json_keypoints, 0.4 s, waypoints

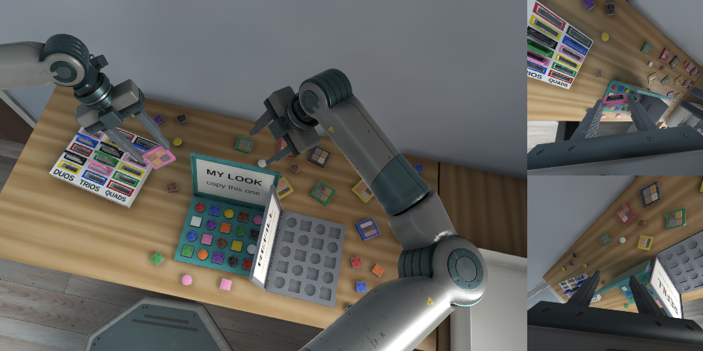R 628 -256 241, 3 34 -94, -74 -62 -25, 68. L 578 -1 227, -16 -43 -89, 48 -82 31, 57. Camera 251 -254 978, 38 -2 -93, 14 -99 7
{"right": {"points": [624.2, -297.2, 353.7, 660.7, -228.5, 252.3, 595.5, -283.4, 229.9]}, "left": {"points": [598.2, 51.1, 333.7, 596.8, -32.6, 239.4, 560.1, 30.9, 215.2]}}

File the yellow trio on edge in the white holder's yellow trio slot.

{"right": {"points": [667.8, -291.8, 330.0, 683.3, -229.5, 219.5, 641.8, -305.3, 205.7]}, "left": {"points": [615.1, 84.7, 331.2, 610.2, 16.8, 226.1, 593.9, 83.8, 207.8]}}
